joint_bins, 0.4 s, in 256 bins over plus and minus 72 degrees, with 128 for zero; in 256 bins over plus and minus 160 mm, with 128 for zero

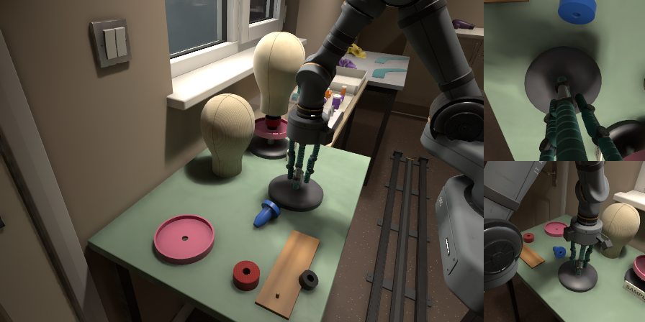R joints 47 -45 30 126 -7 28 -136, 469 -130 54, 0 0 -100, 80 59 0, 39. Torso joints 719. Camera 335 567 546, 34 -77 -54, -90 -43 4

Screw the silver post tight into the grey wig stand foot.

129 127 128 128 128 128 117 36 128
